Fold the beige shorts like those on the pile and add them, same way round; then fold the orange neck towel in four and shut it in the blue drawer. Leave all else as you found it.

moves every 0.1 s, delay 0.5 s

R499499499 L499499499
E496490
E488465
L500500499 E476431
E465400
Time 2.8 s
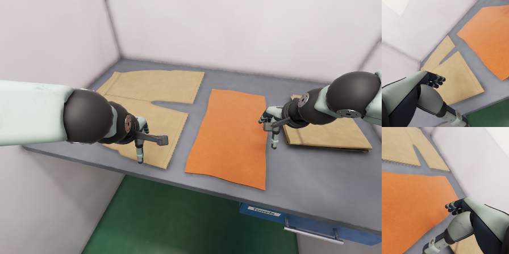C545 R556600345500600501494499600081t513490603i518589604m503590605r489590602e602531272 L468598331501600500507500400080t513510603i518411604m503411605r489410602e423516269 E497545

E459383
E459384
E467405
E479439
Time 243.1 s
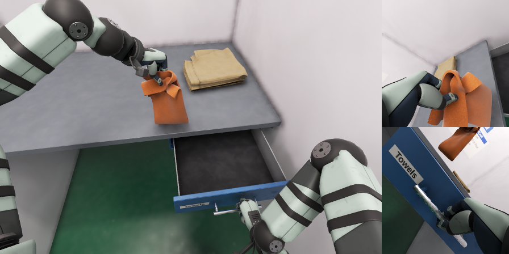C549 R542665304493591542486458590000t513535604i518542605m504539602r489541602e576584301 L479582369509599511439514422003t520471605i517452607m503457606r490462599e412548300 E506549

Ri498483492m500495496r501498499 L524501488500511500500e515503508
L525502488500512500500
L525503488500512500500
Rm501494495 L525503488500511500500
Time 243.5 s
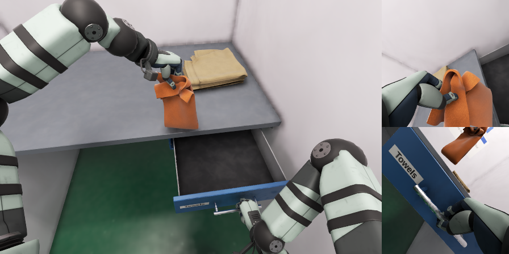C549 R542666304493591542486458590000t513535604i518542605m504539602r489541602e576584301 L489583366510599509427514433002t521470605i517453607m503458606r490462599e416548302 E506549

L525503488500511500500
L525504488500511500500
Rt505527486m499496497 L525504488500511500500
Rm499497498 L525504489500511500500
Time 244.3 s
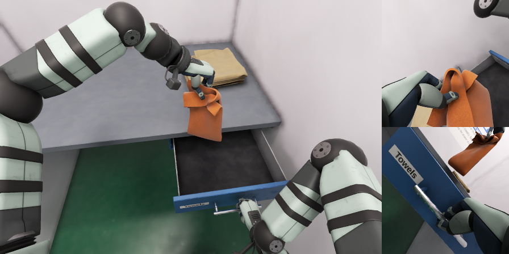C549 R541665304493591542486458590000t514535604i517543605m505539601r490541602e576584301 L511585357512599505409513461001t523470604i517453607m503460605r490462599e428548307 E506549

L525507494500511500500i498531483
L527509495500510500500
L529510496500509500500
L531513496501509501500
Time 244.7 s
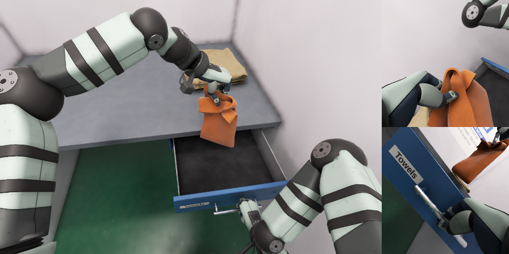C549 R541665304493591542486458590000t513535604i517543605m504539601r490541602e576584301 L522588354512599503404512476000t524469604i517453607m504461605r490462599e437548309 E506549

L532515496501509500500
L531518497500509500500
Rm502493495r500499500 L529520498500509500500
L526521498500509500500
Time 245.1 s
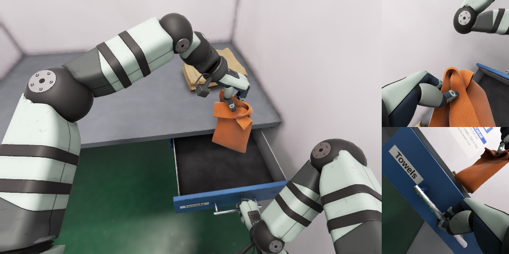C549 R541665304493591542486458590000t513535604i517542605m503539601r490541602e575584301 L533591352512599501401512492000t525468604i517453607m504463604r490462599e449549310 E506549

L522522498501508500500m501508495
L515523499501507500500e533523490
Rm501494496r500498499 L509524499501507500500e522524493
L504524498500505500500e512522497
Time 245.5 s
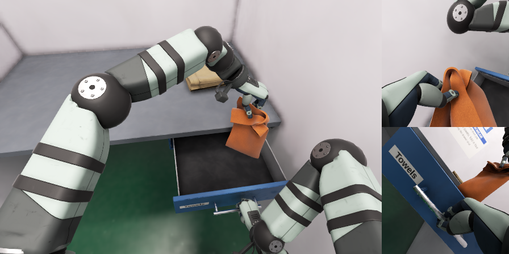C549 R541665304493591542486458590000t513535604i517542605m503539601r490541602e575584301 L547598351511599499401511505000t526468604i517453607m504464603r490462599e466552309 E506549

L501523498500503500500e505519499
L499517498e503514500
Rt504527487i499482491m500495497 L498512497500501500500e502511500
L498506497e502508500
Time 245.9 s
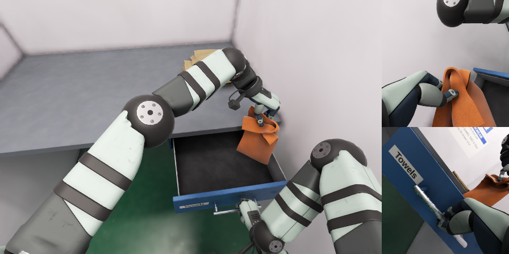C549 R541666304493591542486458589000t513535604i517542605m503539601r489542602e575584301 L556608351511599498402511518000t527467604i517453607m504466602r490462599e483559304 E506549

Le501505500
Rt505527486m501494495
hold
hold
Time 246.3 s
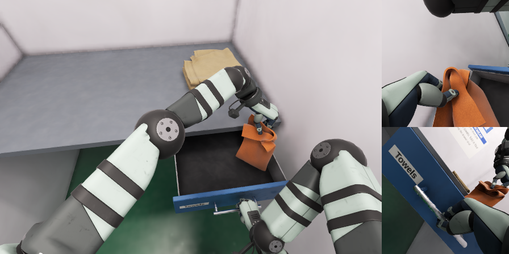C549 R541666304493591542486458590000t513535604i517542605m504539601r489541602e575584301 L558618351510599498403510523000t527467603i517453607m504466602r490462599e486566304 E506549

Rm500495496
L497499497
Rm500496497 L496499496
Rm498498499
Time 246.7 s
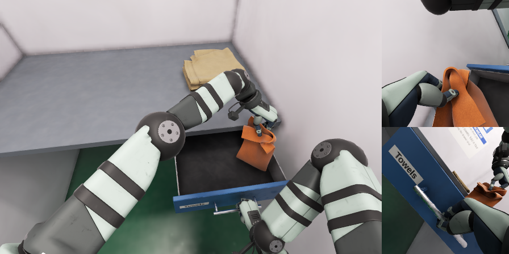C549 R541665304493591542486458589000t513534604i517542605m503539601r489541602e576584301 L559619351510599497403510524000t527467603i517453607m504467602r490462599e486567304 E506549

L496498497
hold
Rt504527486m500495496
hold
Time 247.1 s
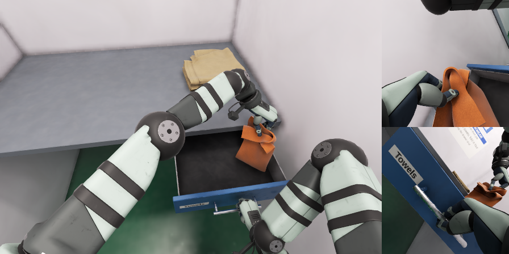C549 R541665304493591542486458589000t514534604i517542605m506539601r489541602e575584301 L559619351510599497403510524000t527467603i517453607m504467602r490462599e486567304 E506549

hold
hold
Rm499496497
hold
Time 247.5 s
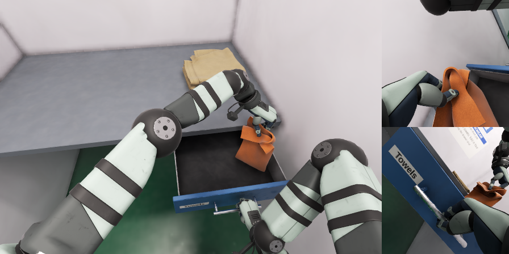C549 R541665304493591542486458590000t513535604i517542605m504539602r489541602e576584301 L558619351510599497403510524000t527467603i517453607m504467602r490462599e484566305 E506549

hold
hold
L498498498
Rm500495496
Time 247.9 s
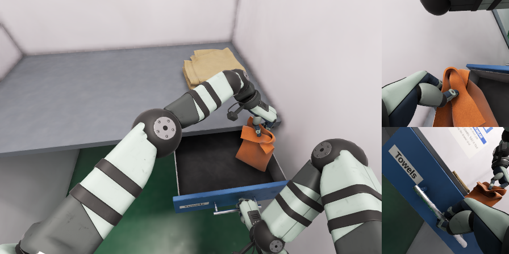C549 R541665304493591542486458590000t513535604i517542605m505539601r489541602e575584301 L558619351510599497403510524000t527467603i517453607m504467602r490462599e484566305 E506549

hold
hold
hold
hold
